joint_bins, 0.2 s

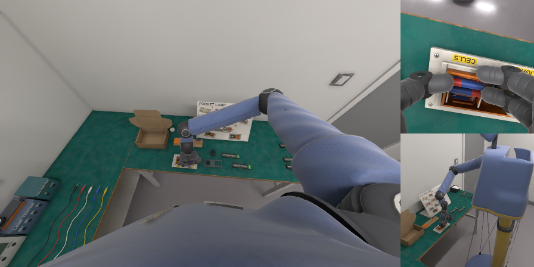R joints 67 18 -109 108 -71 -29 90, 503 35 27, 0 1 -100, 2 100 1, 30, tips 0 -28 159, 15 20 158, -15 29 161. Torso joints 890. Base. Head -5 55. Camera 129 -10 935, 57 -5 -82, -9 -100 0

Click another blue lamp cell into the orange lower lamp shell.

128 128 128 128 128 128 129 26 128 128 128 128 128 128 128 128 128 128 128 128 128 128 128
